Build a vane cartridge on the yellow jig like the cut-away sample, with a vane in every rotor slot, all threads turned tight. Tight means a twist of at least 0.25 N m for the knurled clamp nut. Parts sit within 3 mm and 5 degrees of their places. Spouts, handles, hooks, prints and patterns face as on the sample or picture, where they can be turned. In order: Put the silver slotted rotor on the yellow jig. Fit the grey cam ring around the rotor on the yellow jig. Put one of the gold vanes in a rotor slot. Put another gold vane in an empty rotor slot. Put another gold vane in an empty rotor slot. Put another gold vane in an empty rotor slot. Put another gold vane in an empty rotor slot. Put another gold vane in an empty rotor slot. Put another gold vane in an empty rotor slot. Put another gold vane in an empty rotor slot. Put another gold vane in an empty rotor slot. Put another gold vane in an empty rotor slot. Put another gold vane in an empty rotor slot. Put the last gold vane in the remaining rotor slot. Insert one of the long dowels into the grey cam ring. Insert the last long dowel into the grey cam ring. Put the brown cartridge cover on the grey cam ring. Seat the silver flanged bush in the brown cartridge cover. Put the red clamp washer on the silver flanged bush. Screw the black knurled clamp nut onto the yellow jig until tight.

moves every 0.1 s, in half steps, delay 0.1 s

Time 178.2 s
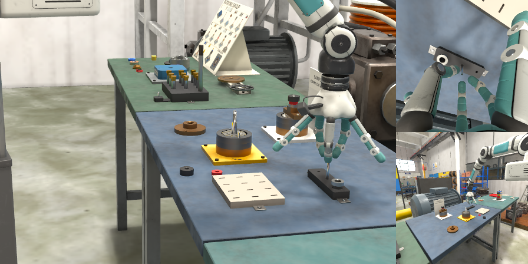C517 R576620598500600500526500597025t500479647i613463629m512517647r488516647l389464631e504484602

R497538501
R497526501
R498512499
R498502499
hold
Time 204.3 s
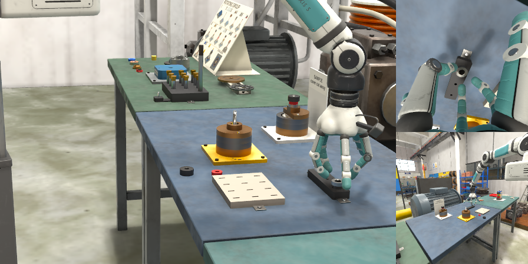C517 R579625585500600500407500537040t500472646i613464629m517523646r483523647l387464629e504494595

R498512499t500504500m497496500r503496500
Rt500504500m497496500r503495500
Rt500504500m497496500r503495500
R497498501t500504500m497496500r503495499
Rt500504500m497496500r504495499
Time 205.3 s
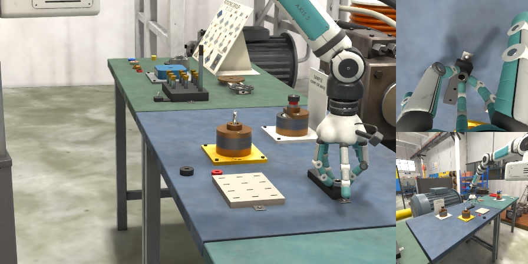C517 R579629585500600500407500537023t500479646i611464631m511515646r489515647l390464631e504497595

R498486499i494502505l506502505
R497472501i494502505l506502505
R497462501i494502504l506502504
R497468501i494502504l506502504
R498480499i493502504l507502504
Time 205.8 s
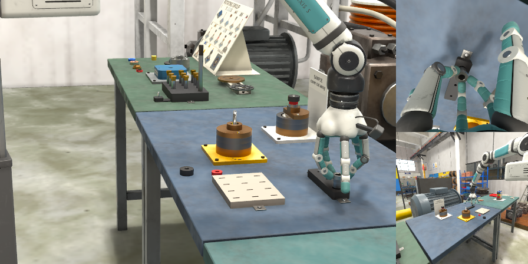C517 R579624585500600500407500537022t500480646i602467638m511515646r489515647l398467638e504493595

Ri493502504l507502504
Ri494502504l507502504
Ri495502503l507502503
R497496501
Ri499500500
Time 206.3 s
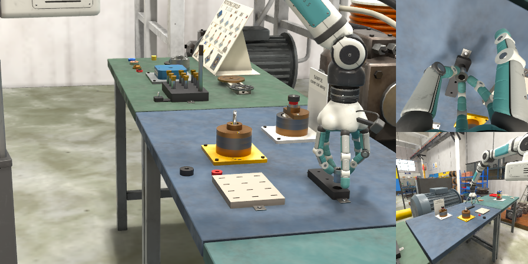C517 R579622585500600500407500537022t500480646i593470644m511515646r489515647l408470644e504491595

R497492503i499500500
R492488508
R479478524i498501501
R465468541
R450460559
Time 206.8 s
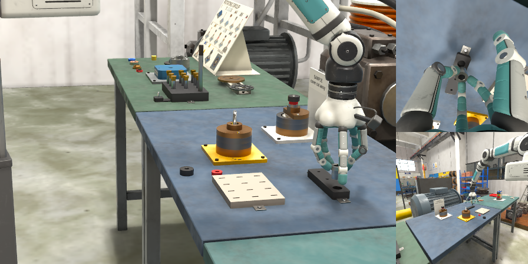C517 R577620587500600500407500537022t500480646i590471645m511515646r489515647l411471645e504487596

R438460571
R433460578
R433462580
R431466579
R431468579
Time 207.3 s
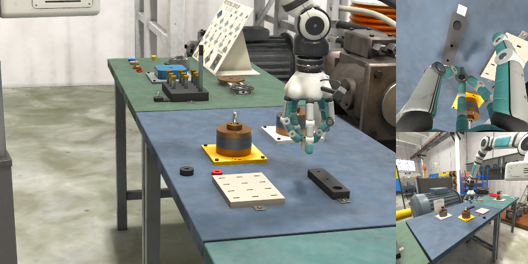C517 R562610606501600500407501537022t500480646i589471645m511515646r489515647l411471645e499466607

R433468580
R433470580
R433472580
R430472581
R431476579
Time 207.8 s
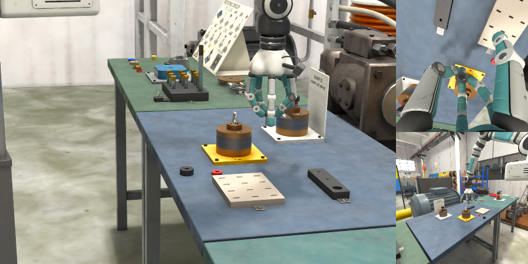C517 R543602628501600500407501537022t500480646i589471645m511515646r489515647l411471645e491452620

R434480576
R443486567
R453494552
R471500531
R488504512
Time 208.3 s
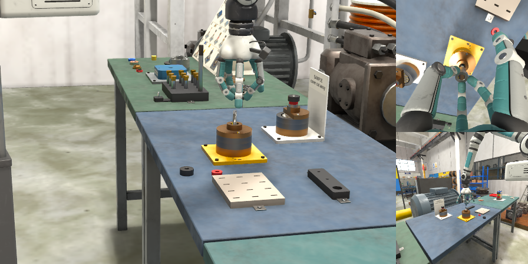C517 R527598648501600500407501537022t500480646i589471645m511515646r489515647l411471645e483444632

hold
R499500497
hold
hold
hold
hold
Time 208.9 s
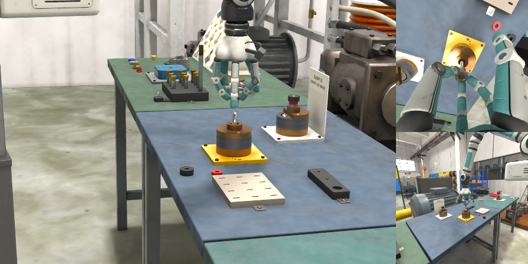C517 R526598650500600500407500537022t500480646i589471645m511515646r489515647l411471645e482445633

R500498496m494494496r505491495
hold
hold
hold
R499502497
R499508497
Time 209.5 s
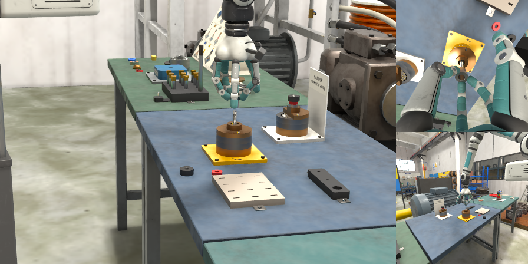C517 R526598649500600500407500537022t500480646i589471645m511516646r488515647l411471645e482445633

R499516497
R499524497
R499534497
R501542498m496493496
R498542499
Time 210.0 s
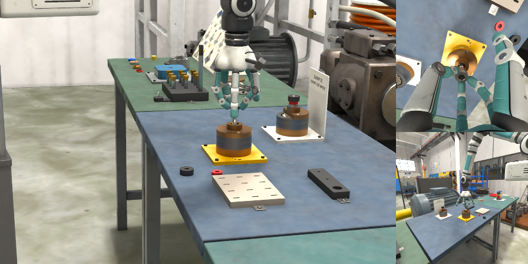C517 R526606649500600500407500537022t500480646i589471645m511516646r488515647l411471645e485449634

R498534499
R499522497
R497514497
hold
hold
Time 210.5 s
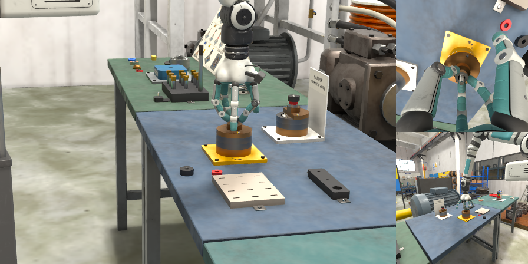C517 R526612649500600500407500537022t500480646i589471645m511515646r488515646l411471645e489455635

hold
Rt500505498m498497499r503496498
R499500497t500501500m500499500r500499500
Rt500499500m500501500r500501500
Rm500501500r499501500
R496496498t500499499m500501499
R498490499t500499500i502499499m501501500r499501500l498499499
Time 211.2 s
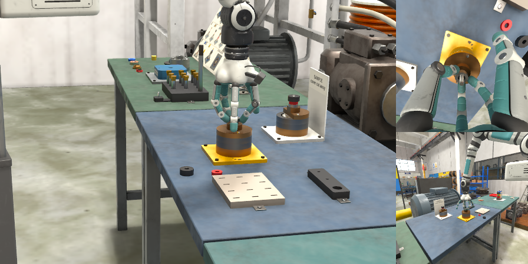C517 R526613649500600500407500537026t500478646i589471645m512517646r487516647l411471645e489456635

R499480497t500497500i503499499m502503500r498503500l497499499
R497474497m502502500
R499478497i509497495m502502500r498503500l490497495
R499488497t500501500i512496493r499502500l485495491
R499494497t500501500i512496492l485495490
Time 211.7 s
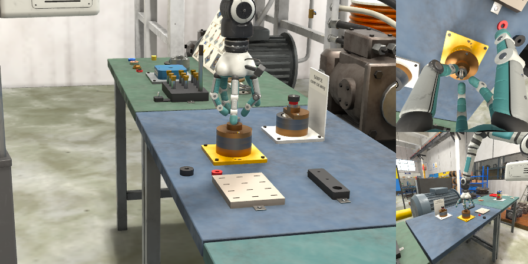C517 R526608649500600500407500537032t500475646i596469642m514519646r485519647l404469642e487452634

Ri510497493l488496491
Rt500499500i507497494m501501500l492498493
Ri507498494
Rt500501500i506498495m499499500r502498499l497499497
R501500498t500506500m497496500r504496499
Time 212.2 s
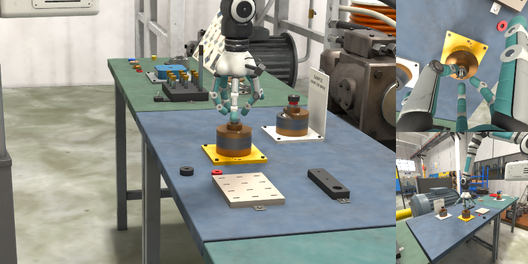C517 R526608649500600500407500537034t500475646i610464632m515520646r485520647l389464630e487452634

Rt500507500m495493500r504496500
Rt500505500m498497500r503497500
Rt500505500m497496500r503496500
Rt500501500m500499500r500499500
Rt500508496i500500499m495494497r504494497l502501502
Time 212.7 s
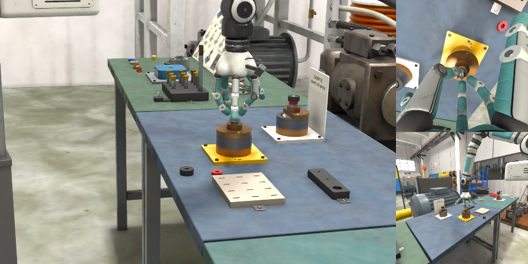C517 R526608649500600500407500537019t500483647i611464631m511514647r490515647l388463629e487452634

R499502497t500501500i501499498m499499500r501499500l499500500
R499506497t500503499i502499498m498498499r502498499l499500500
R499510497t500508496i501500499m495493496r505493496l504501503
R498514499t500499501i504499497m501500501r500500501l501500500
R498518499t500501500m500499500r500499500
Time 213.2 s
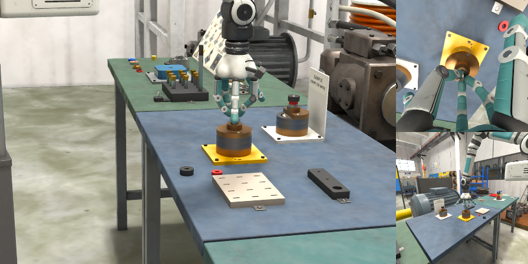C517 R526610649500600500407500537007t500490644i609464632m507509644r493510644l390464632e488453634

R498518499t500504498i499500501m498498499r502498499l499500500
R499520497t500502498i494502505m499500499r500499499l503501502
R497522497t500502500i494502505m498499500l505502504
R496522498t500501500i494502505m499499500r500499500l506502505
R496524498t500504499i494502505m497497499r502497499l506502504
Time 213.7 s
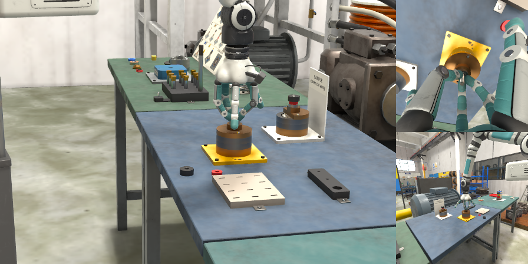C517 R526612649501600500407500537006t500490643i606466635m507509644r493510644l395466636e489456635

Rt500507496i494502505m495494497r504494497
R496522498l503501502
R496512498t500506497i498501501m496495498r503495498l506502503
R496504498r503496498l506502504
R496502498
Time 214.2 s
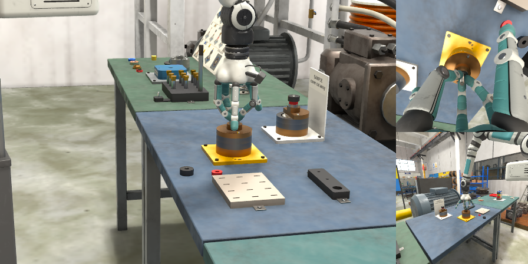C517 R526612649500600500407500537005t500490643i599468640m507508644r494509644l403469641e489456635

Rt500505497i496501502m497497498r502497498l505501502
Rt500503499i494502503m498498499r502498499l502501501
Rt500502499i494502503m498499499r501499499l502501501
R497502497t500501500i497501502m499500500r501499500l501501501
R497498497i502499499r500499500l501500500
R496492498t500500499i504499498m500499500r500500499l500499500
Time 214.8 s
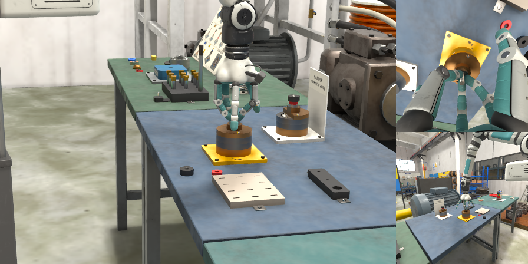C517 R526612649500600500407500537006t500490644i594470643m507509644r493509644l408470644e489455635

R496474494500502500500t500500499m500500499r500500499
R495458487t500500499m501500499r500501499
R488464467500506500500t500499500m501501500r500501500
R481482444500510500500t500497500m502503500r499502499
R477508427500512500500t500491501i508497495m505508501r495507501l490497494
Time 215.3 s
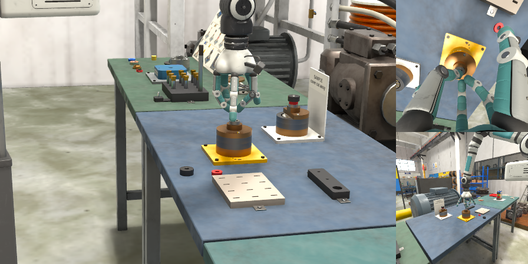C517 R525606646500600500408500539008t500488644i597469641m508509644r492510644l408470644e486449632

R476532420500512500500t500487502i511496492m507511502r492510502l485496490
R473548421500512500500t500485502i510496492m508513502r491512502l485496489
R473556423500514500500t500487502i507498494m507511502r493510502l489497492
R475560428500512500500t500492501i507498493r495507501l492497494
R477562433500510500500l495498496
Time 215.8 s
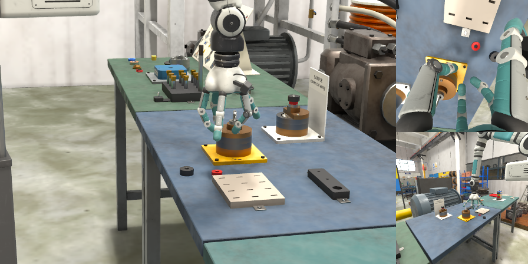C517 R518615626500600500413500550041t500471646i607465635m516523646r483523646l393465634e492454621

R481556448498508499500i504499496
R487546464498506499500i502499498m501501500
R493528482
R497514492500502500500
R499504497i504499496
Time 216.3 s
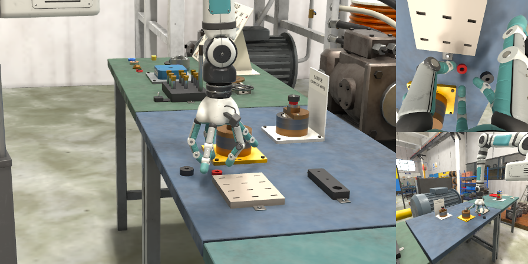C517 R514628614500600500417500556049t500467647i609465633m519526647r481526646l388463630e499465613

hold
hold
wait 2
R497500501
hold
R498498499
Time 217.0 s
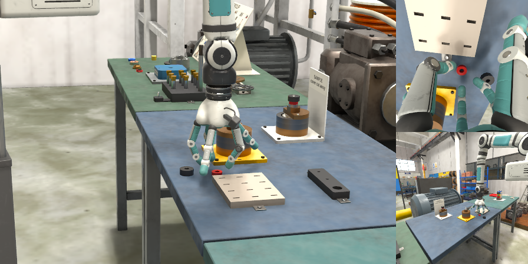C517 R514629614500600500417500556049t500467647i610465632m519526647r481526646l388463630e499466613

hold
hold
R498504499t500502500m499499500r501499500
R499508497t500505500m497496500r503496500
R501518498t500505500
R502526496t500505500m497496500r503496500
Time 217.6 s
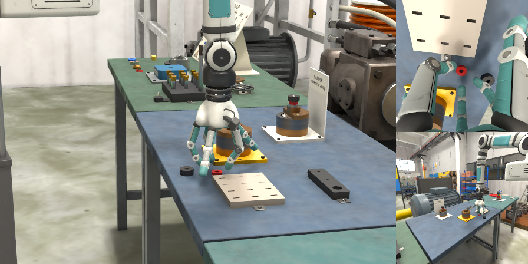C517 R514630613500600500417500556046t500469647i610465632m519525647r481525646l388463630e499467612

R499522497t500505500m497496500r503496500
R499512497t500505500m497496500r503496500
R498504499t500505500m497496500r503496500
Rt500505500m497496500r503496500
Rt500505500m497496500r503496500
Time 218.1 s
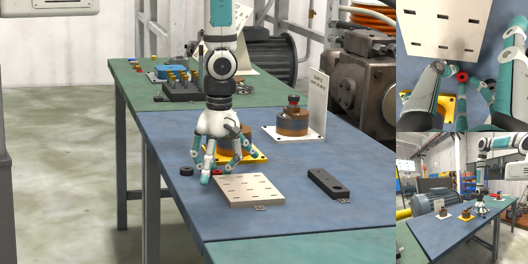C517 R515635613500600500417500556031t500478647i610465632m514519647r486519647l388463630e501471612

Rt500505500m497496500r503496500
Rt500505500m497496500r503496500
Rt500502499i503499497m499498499r501498499
Rt500505496i502499498m497496497r503496497l501501501
Rt500508494i498500501m495494495r504494495l505502504
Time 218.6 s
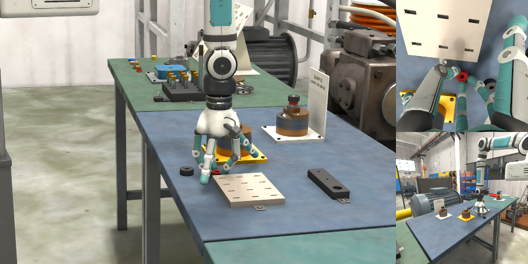C517 R515635613500600500417500556023t500482647i609465632m512516647r488516647l388463630e501471612

Rt500509495i495501504r505494496l507502506
Ri494502505l507502506
R498496499i496502503l504501503
R498490499i498501502l503501502
R498482499
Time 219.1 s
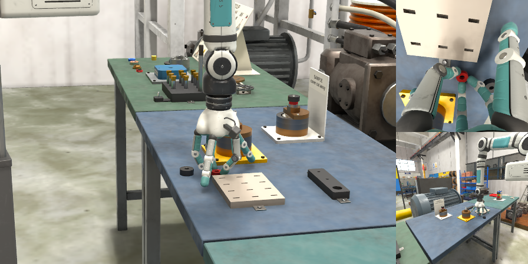C517 R515634613500600500417500556021t500483646i601467639m511516646r489516646l398467639e501471612

R498474499i497501502m496494497r504494497l503501502
R500478500l504501502
R498486499
Ri498501501l503501502
Rl505502502
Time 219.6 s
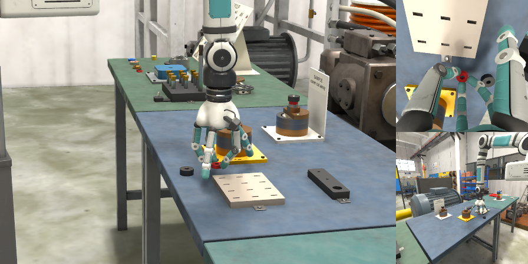C517 R515630613500600500417500556022t500483646i598468641m511516646r488516646l403468641e499467612

Ri498501501
Ri497501502l503501502
Rt500507497i496501502l504501502
R498492499
R500484500r505494496l502501501
R501464507t500508496i498500501l501500500
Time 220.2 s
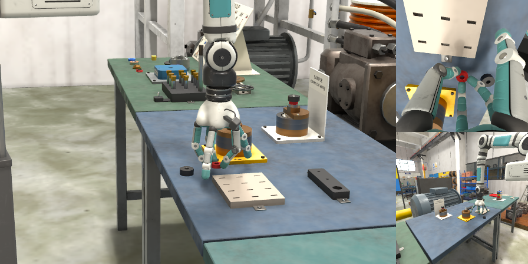C517 R515629613500600500417500556022t500482646i593470644m511516646r488516646l410471645e499466612

R503444519
R510430537
R517424556
R523428571
R526438581
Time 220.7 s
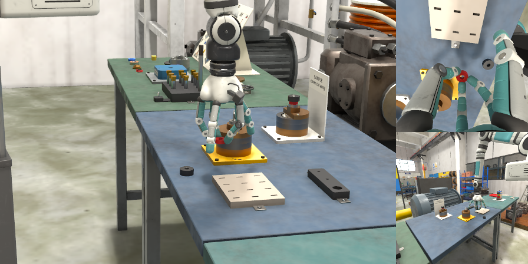C517 R517614621500600500417500556021t500482646i591470645m512515646r489515646l411471645e492453618

R527448588
R527460588
R525476578
R519490561
R511502535
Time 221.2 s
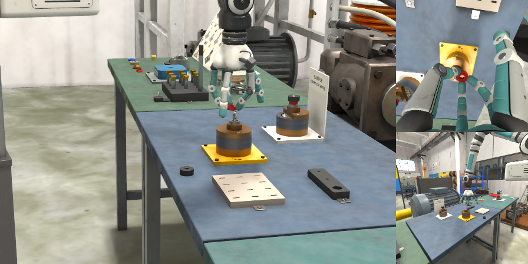C517 R525602644500600499417500556021t500482646i591470645m512515646r489515646l411471645e485447631

R505506513
Rr504495497
R499500497
hold
hold
